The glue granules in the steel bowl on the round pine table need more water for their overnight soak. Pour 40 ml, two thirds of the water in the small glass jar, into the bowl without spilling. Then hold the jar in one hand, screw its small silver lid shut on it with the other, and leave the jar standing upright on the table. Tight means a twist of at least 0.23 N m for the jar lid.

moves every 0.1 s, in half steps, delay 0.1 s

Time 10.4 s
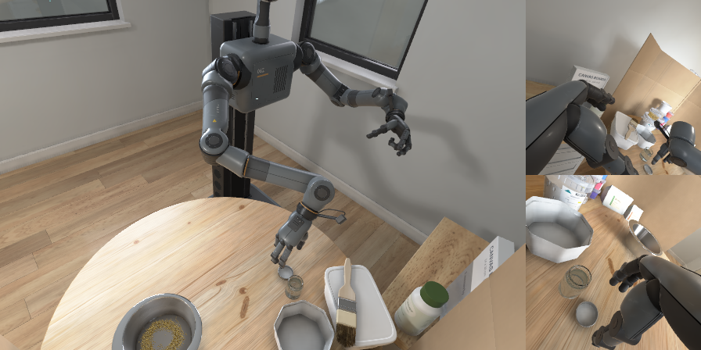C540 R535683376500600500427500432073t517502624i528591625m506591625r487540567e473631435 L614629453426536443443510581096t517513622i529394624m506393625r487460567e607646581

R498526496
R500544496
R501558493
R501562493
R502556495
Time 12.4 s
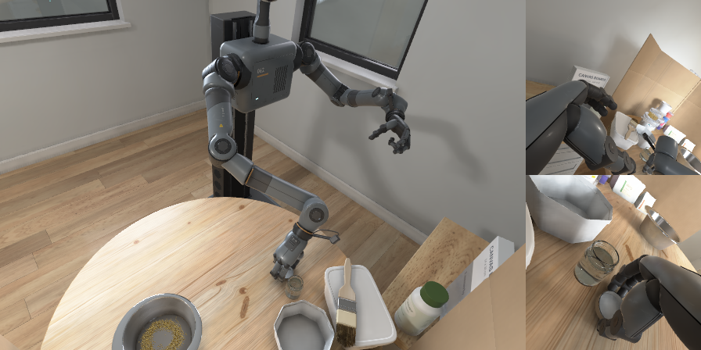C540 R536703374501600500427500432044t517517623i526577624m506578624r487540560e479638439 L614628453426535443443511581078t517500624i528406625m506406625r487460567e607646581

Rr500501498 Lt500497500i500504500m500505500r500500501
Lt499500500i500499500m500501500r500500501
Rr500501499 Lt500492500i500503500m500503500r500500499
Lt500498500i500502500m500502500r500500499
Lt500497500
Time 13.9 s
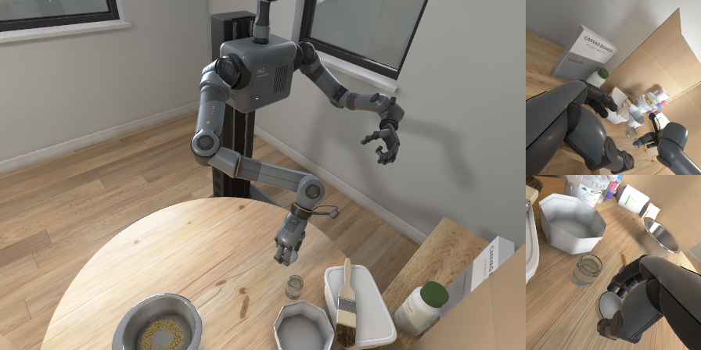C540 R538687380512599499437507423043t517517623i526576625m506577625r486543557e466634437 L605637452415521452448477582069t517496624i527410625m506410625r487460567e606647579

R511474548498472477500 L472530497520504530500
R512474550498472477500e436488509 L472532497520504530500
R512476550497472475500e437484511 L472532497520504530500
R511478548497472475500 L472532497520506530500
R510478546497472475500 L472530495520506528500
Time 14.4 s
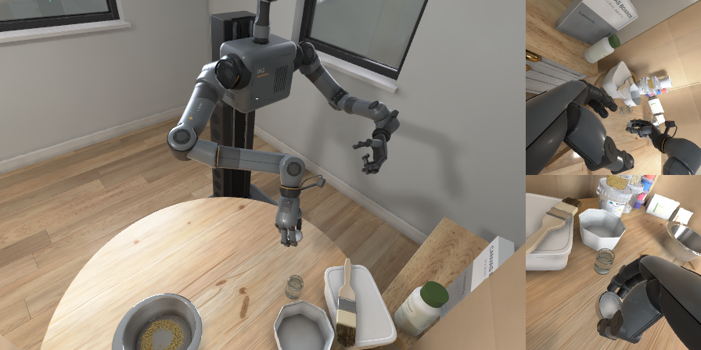C540 R541680393532595502460515410043t517517623i526576625m506577625r486543557e448632439 L598644451409505458461450578069t517496624i527410625m506410625r487460567e605649576

R511478548498472477500 L472530495520504528500
R513476547498472477500 L472532497520504530500
R513476547497472475500 L472534497520504530500
R513476547497472475500 L472532497519504531500
R512476545497472475500 L471532498520504530500
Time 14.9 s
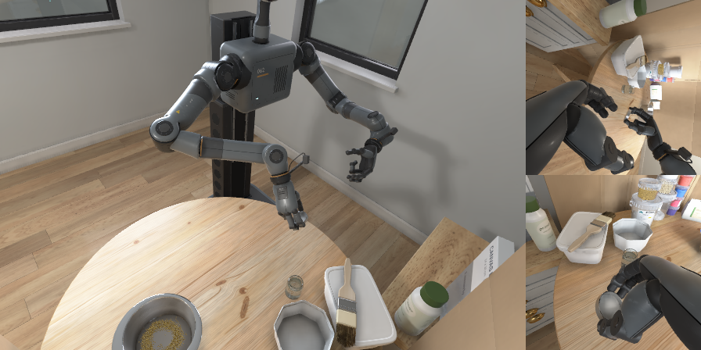C540 R545673408553584512492518402043t517517623i526576625m506577625r486543557e434629445 L589653450409484461485426566069t517496624i527410625m506410625r487460567e602652573

R512478545497470475500 L470530496520504530500
R513478547497470475500 L470530496520506530500
R512478545498472477500 L471532498520506530500
R512476545498472477500 L471532498520504530500
R514476546497472475500e476488515 L471532498520504530500
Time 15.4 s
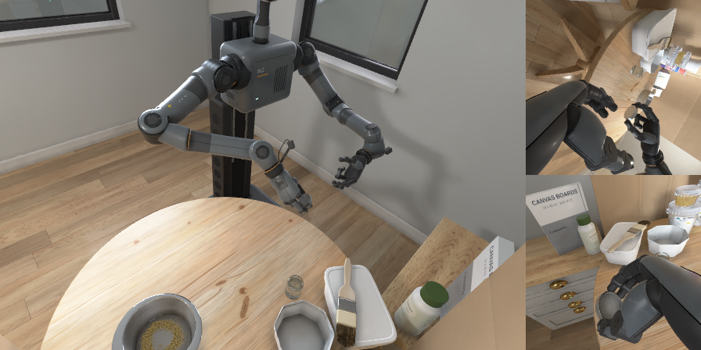C540 R549666421565571526523514404043t517517623i526576625m506577625r486543557e423626450 L581661449415465460512414550069t517496624i527410625m506410625r487460567e598655570

R514478546497472475500 L471530498518504529500
R514478544498472477500 L470530496518504529500
R512480541499476478500 L467526495519504527500
R511484534500480480500 L466518493517504523500
R507488525500484485500 L461504487513502518500
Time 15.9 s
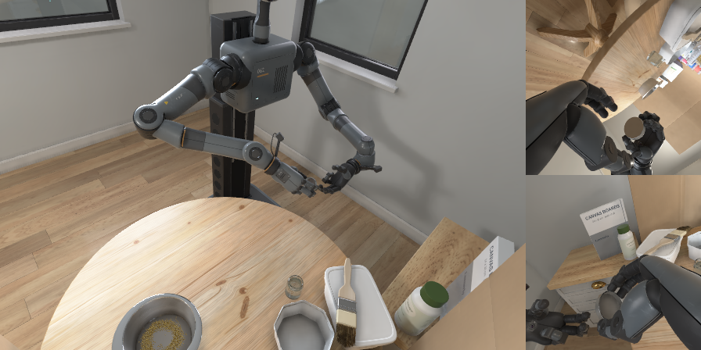C540 R553659434571557542549504413043t517517623i526576625m506577625r486543557e419623454 L573668448425451456537413534069t517496624i527410625m506410625r487460567e594658567

R505492515499490492500 L460492481508502512500
L461482478503502507500
R501498502501498497500i500494499m500491497 L467476480
L474480486
R500500500500500500500 L482488490
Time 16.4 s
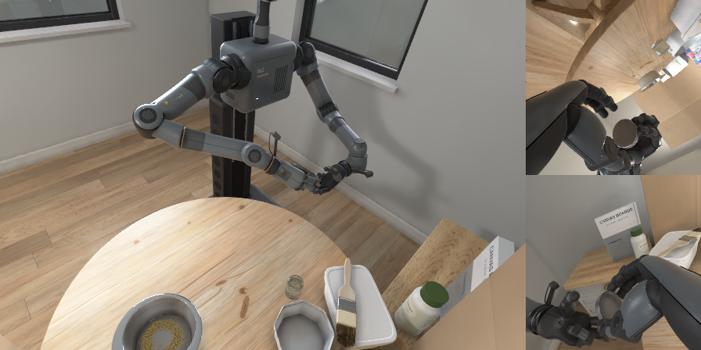C540 R554657437571553546555500416043t517517623i526576625m506577624r486543557e419623454 L563664443429446454545416529069t517496624i527411625m506410625r487460567e591659563

L493494494
R500500500
hold
hold
L492502497t500498500i500502500m500503500
L481502493t500496500i500504500m500505500
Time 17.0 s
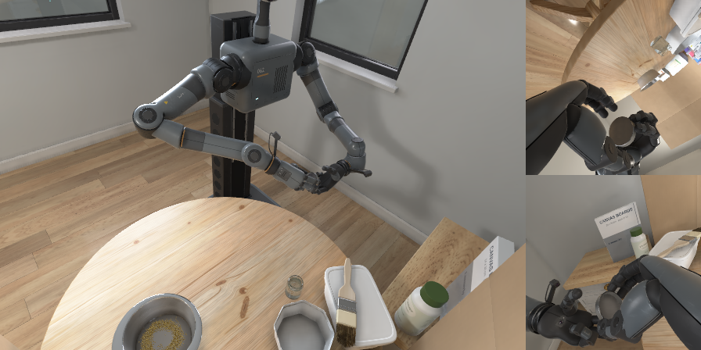C540 R554658437571553546555500416043t517517623i526576625m506577624r486543557e419623454 L561663442429447454545415529069t517496624i527411625m506410625r487460567e590659562

L477498488i500504500m500505500
L476492487t500496500i500504500m500505500
L482492489t500496500i500504500m500505500
L489494494t500496500i500504500m500505500
L495496498t500496500i500505500m500505500
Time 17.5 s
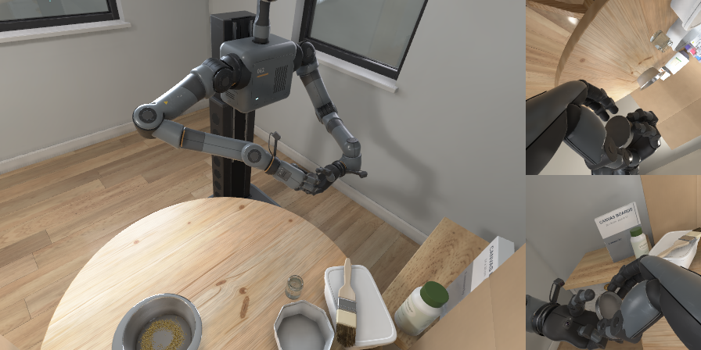C540 R554658437571553546554500416043t517517623i526576625m506577624r486543557e419623454 L556662439429447454545415529056t517490624i527417625m506418625r487460567e589660560

Lt500496500i500505500m500505500
Lt500496500i500505500m500505500
Lt500496500i500505500m500505500
Lt500496500i500505500m500501500
Lt500495499i500502499m500502499r500500499
Lt501486498i500506499m500507498r500500497
Lt502477495i499511498m500511496
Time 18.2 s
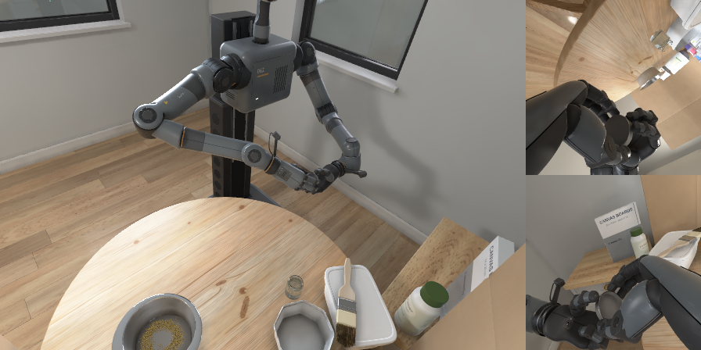C540 R554657437571553546555500416043t517517623i526576625m506577624r486543557e419623454 L555662439429447454545415529045t517485624i526423625m506424625r487459567e589660560

Lt502476495i499512498m500512496r500500497
Lt502475495i499514498m500514497r500500497
Lr500500497
Lr500500497
Rt501512498i500495499m500493498 Lm500513496r500500497
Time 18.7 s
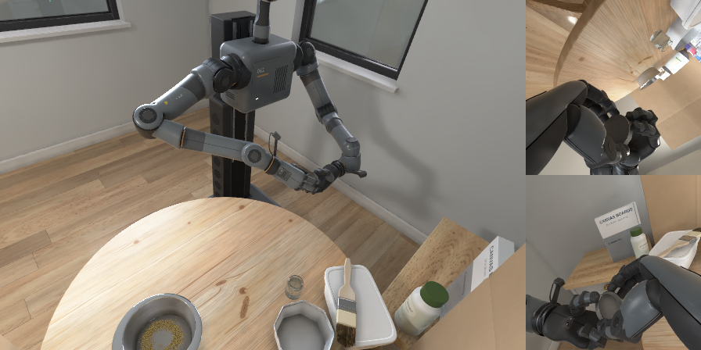C540 R554658437571553546554500416043t517517623i526576625m506577624r486543557e419623454 L555662439429447454545415529042t517483623i526424625m506426625r487459562e589660560

Rt500504500i500498500m500498500
Rt500499500i500501500m500501500 Lr500499497
Rt500499500i500501500m500501500
Rt500499500i500502500m500502500
Rt500498500i500502500m500502500 Lr500499499
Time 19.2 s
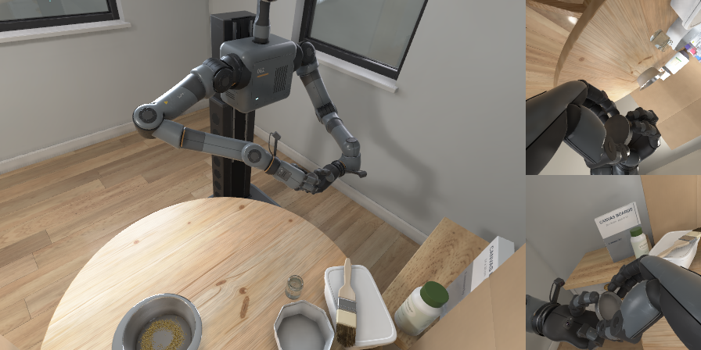C540 R554658437571553546554500416047t517515624i526578625m506578624r486543557e419623454 L555662439429447454545415529042t517484623i526424625m506426625r487458557e589660560

Rt500494500i501505500m500505500r500499501
Rt500489500i501510500m500510500r500499505
Rt500487500i501514500m500514500r500497507
Rm500510500r500498507
hold
Rr500500503
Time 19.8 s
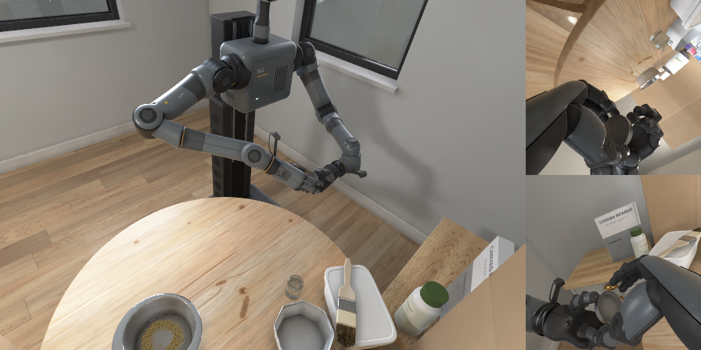C540 R554658437571553546554500416072t517503624i528591625m506591624r487540563e419623454 L555662439429447454545415529042t517484623i526424625m506426625r486458557e589660560

hold
R493494494
R484490490
R475490478501506502500
R468492464501512502500 L500498500501500497500
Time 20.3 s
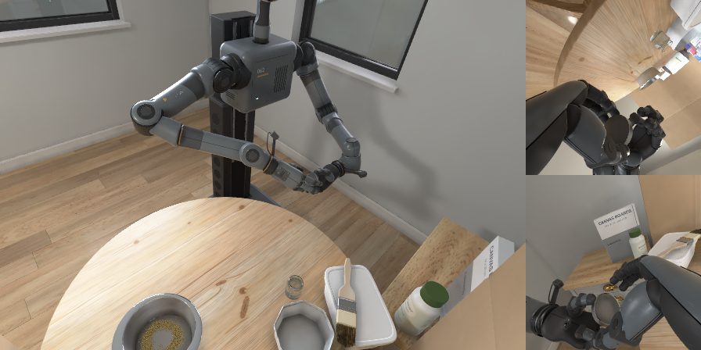C540 R551656435571553546554500416078t517500624i528594625m506594624r487540567e417620454 L555662439429447454545415529042t517484623i526424625m506426625r486458557e589660560

R464502450500518500500 L501498502499498492500
R464514440502524499500 L502498504496496486500
R465524432503530501500 L502498505495494480500
R468530429501534502500 L502496505495492474500e524488520
R470534428503536501500 L505496506495490469500
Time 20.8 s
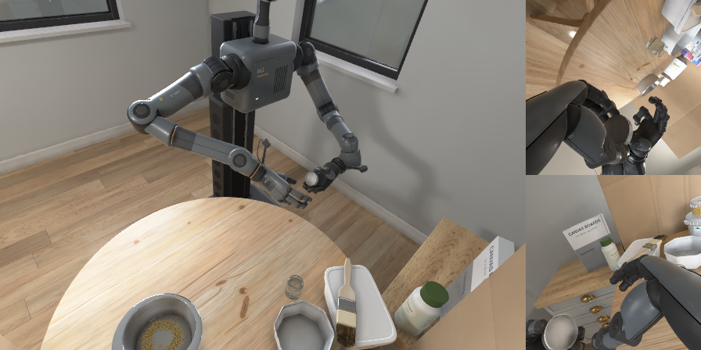C540 R543658421578553533537502407078t517500624i528594625m506594624r487540567e413623460 L556662439425453453535412532042t517484623i526424625m506426625r486458557e591659562

R470536428503538501500e514570535 L505496506494490468500
R472536429501536502500e521568532 L503496507492490468500
R471534427501536502500e529568531 L503494507490490469500
R471534427503536501500e537564527 L503496507489492470500
R472534429503536501500e541560523 L503496507489492470500
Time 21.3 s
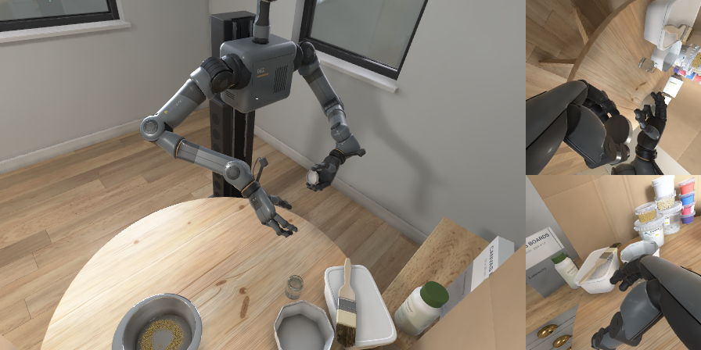C540 R534669397584554503500504400078t517500624i528594625m506594624r487540567e417642470 L557661441418475448502409541042t517484623i526424625m506426625r486458557e597656568

R474534428501538502500e548556518 L505496506487492471500
R474534428501538502500 L502496505486494469500
R478534431501536502500 L502496505484494470500
R481536434501534502500 L502496505484494470500
R492542440501532502500 L503496507482496471500
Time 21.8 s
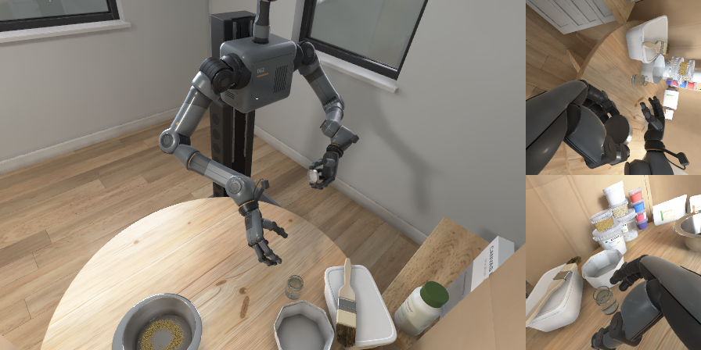C540 R526679377580555475467506406078t517500624i528594625m506594624r487540567e430656474 L558661443417492445473419552042t517484623i526424625m506426625r486458557e598655573

R505548449501530502500 L503496507483498473500
R518550463500524500500e572530498 L502498505485498476500
R524546476500518500500 L502498505486498480500
R522534486500512500500 L502498504489500485500
R515520493500508500500 L501498502493500490500
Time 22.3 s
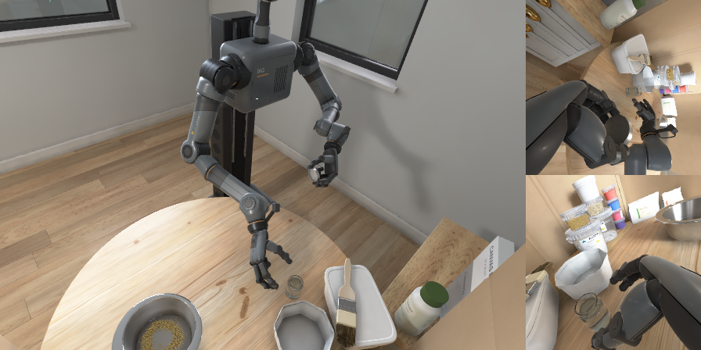C540 R528691365573556460448507415078t517500624i528594625m506594624r487540567e449665474 L558661444417503444456435561042t517484623i526424625m506426625r486458557e596657576

R507510497
hold
hold
hold
R505504498
R512508492
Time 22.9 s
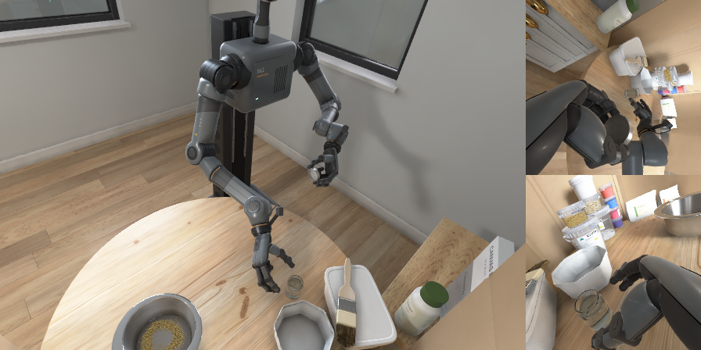C540 R530694364571556457445507417078t517500624i528594625m506594624r487540567e453667475 L558660444418505444453439563042t517484623i526424625m506426625r486458557e596657577

R522516486
R528522480
R528522480
R526520484
R517514488
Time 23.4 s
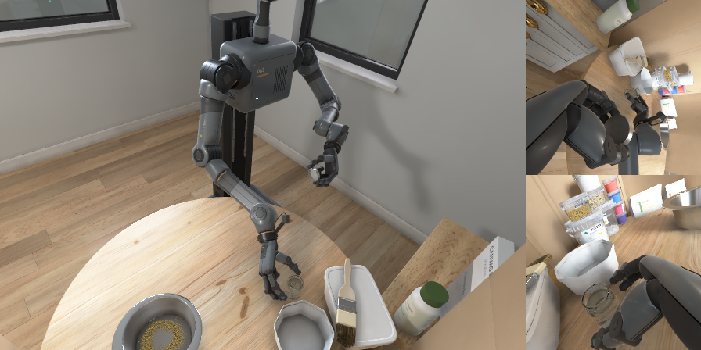C540 R536698360571556457445507417078t517500624i528594625m506594624r487540567e461667471 L559660444418505443453439563042t517484623i526424625m506426625r486458557e596657577

R510508493 Lt503475494
hold
hold
hold
Rt500505500i499495500m500495500
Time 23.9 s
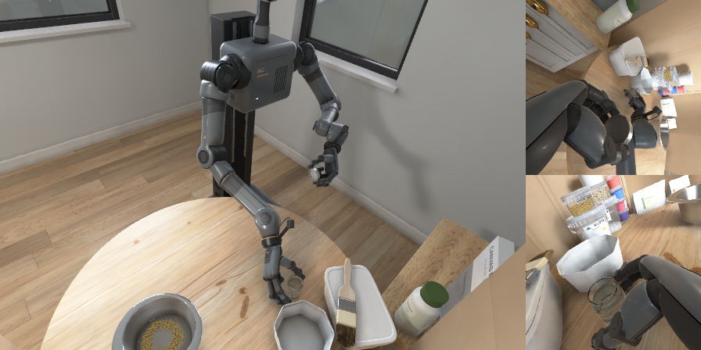C540 R539700358571556457445507417078t517500624i528594625m506594624r487540567e465666470 L558660444418505444453439563042t517483623i526424625m506426625r486458557e596657577

hold
Rt500505500i500495500m500495500
Rt500505500i500495500m500495500
Rt500505500i500495500m500495500
Rt500505500i500495500m500495500
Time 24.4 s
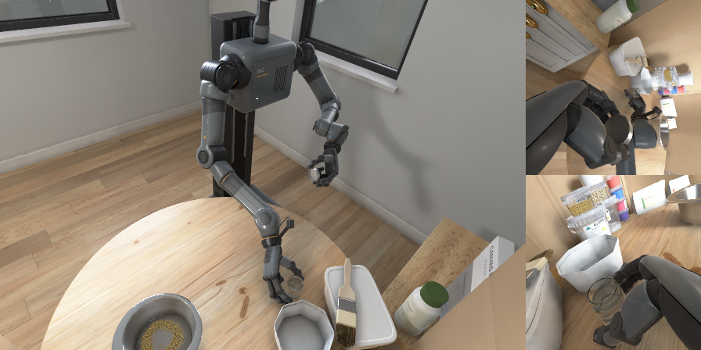C540 R539701358571556457445507417064t517506624i527586625m506587624r487540567e465666470 L559660444418505444453439563042t517483623i526424625m506426625r486458557e596657577

Rt500504500i500495500m500495500
Rt500504500i500495500m500495500
Rt500504500i500495500m500495500
Rt500504500i500495500m500495500
Rt500504500i500495500m500495500
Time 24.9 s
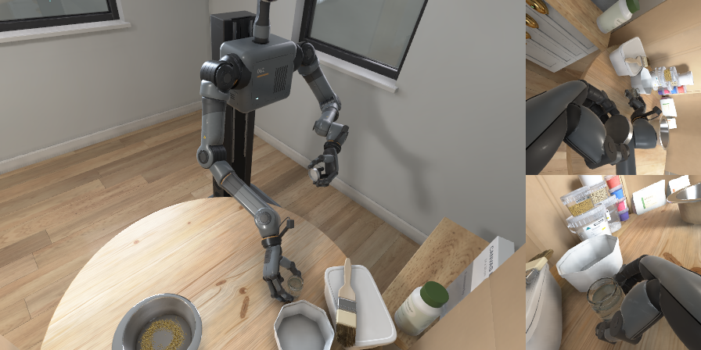C540 R539701358571556457445507417050t517513624i526579625m506579624r487540567e465666470 L559660444418505444453439563042t517483623i526424625m506426625r486458557e596657577

Rt500504500i500495500m500499500
Rt500499500i500495500m500501500
Rt500505500i500498500m500497500
Rt501519497i499492498m500491498r500500498
Rt502531493i499487497m500485496r500500497
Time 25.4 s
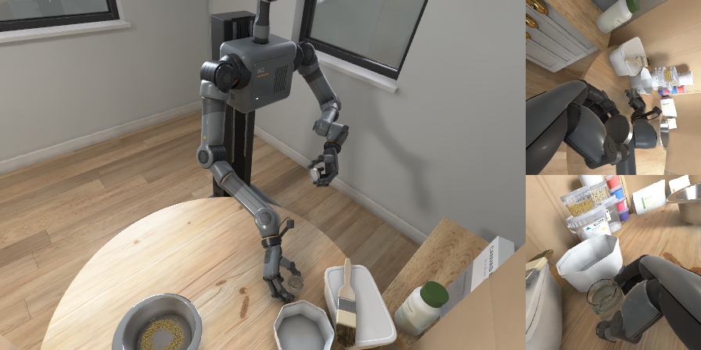C540 R539700358571556457445507417046t517513624i526575625m506578625r487540567e465666470 L559660444418505444453439563042t517483623i526424625m506426625r486458557e596657577

R500496500t503534491i499484496m500484495r500500497
R500490500t503535490i499482496m500482495r500500497
R497478499r500500497
R492464497r500500497e482494490
R484452494500502500500t504534490r500500497e475492489
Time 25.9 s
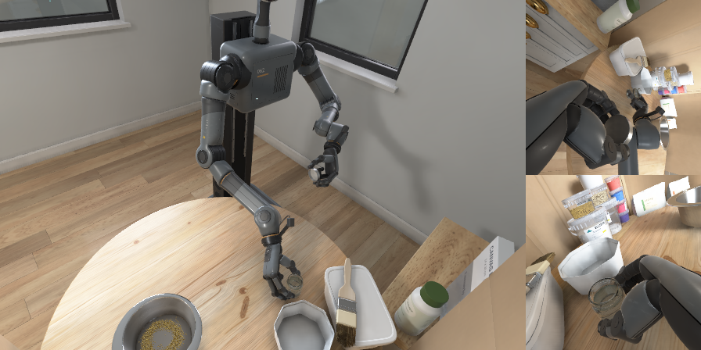C540 R539698358571556457445507417042t516517623i526573624m506576625r487540562e464666470 L559660444418505444453439563042t517483623i526424625m506426625r486458557e596657577

R472442491500504500500e474492490
R461440487500506500500t505534490m500482494r500501497e472490491
R450442481500508500500e469490490
R439452477500510500500e468490493
R430464477500512500500r500501499e469490494
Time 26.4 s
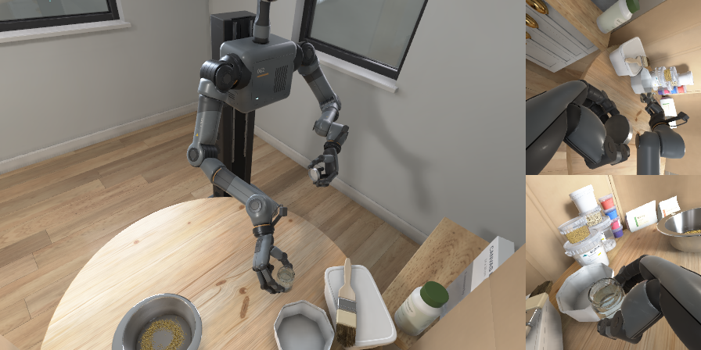C540 R528682354569556453440507420042t517517623i526574625m506576625r487541557e456664467 L559661444418505444453439563042t517483623i526424625m506426625r486458557e596657577

R424478473500512500500
R419488471500512500500
R414496471500514500500
R412500470500514500500e473490499
R413500469500514500500e472488497
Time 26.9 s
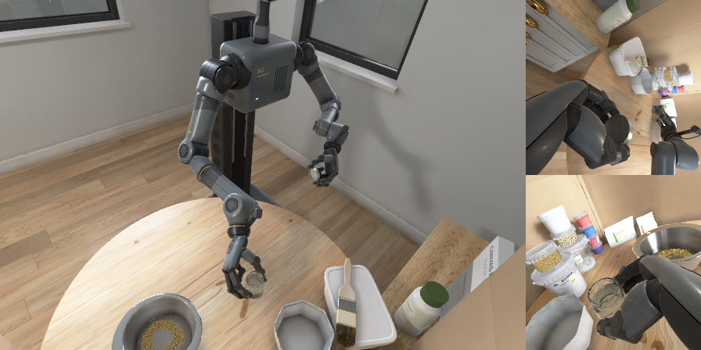C540 R506678346563556445431507428042t517517623i526574625m506576625r487542557e448661467 L559660444418505444453439563042t517483623i526424625m506426625r486458557e596657577

R413498469500514500500e477490497
R413498469500514500500e480490496
R413498469498514501500e482488495
R414500471498514501500e484488494
R412500472501516502500e485488491
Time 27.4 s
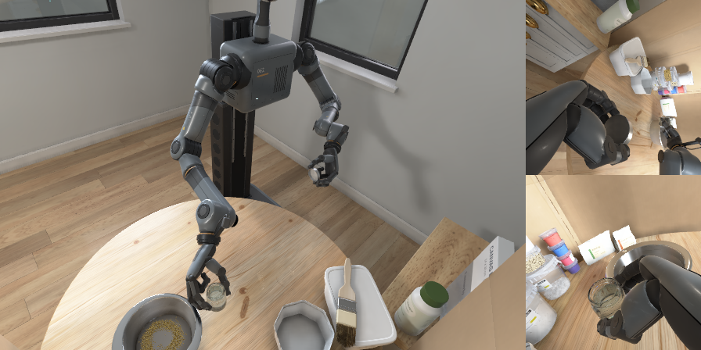C540 R482678337555555438422507437042t517517623i526574625m506576625r487542557e442658466 L559660444418505444453439563042t517483623i526424625m506426625r486458557e596657577

R412498470500516500500
R413498469500514500500
R419498471500512500500
R429498475500512500500t503536489i498480495m500480494r500501500
R445498481500510500500
